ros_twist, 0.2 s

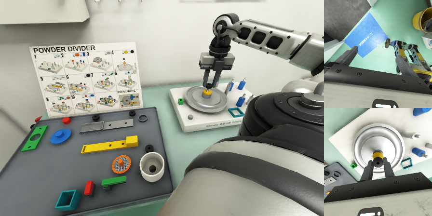R 268 -539 140, 0 0 -100, -78 -63 0, 28. L 215 440 197, 0 0 -100, 0 -100 0, 110. Base. Head -47 42. Camera 97 -61 422, 51 -55 -67, -73 -68 0

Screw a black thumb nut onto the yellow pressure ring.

right_twist: {linear: {x: 0.000, y: -0.001, z: -0.021}, angular: {x: 0.00, y: 0.00, z: 0.00}}
right_gripper: {position: 0.016}
left_twist: {linear: {x: 0.000, y: 0.000, z: 0.000}, angular: {x: 0.00, y: 0.00, z: 0.00}}
left_gripper: {position: 0.110}
cmd_vel: {linear: {x: 0.000, y: 0.000}, angular: {z: 0.00}}
head: {pan: 0.00, tilt: 0.00}
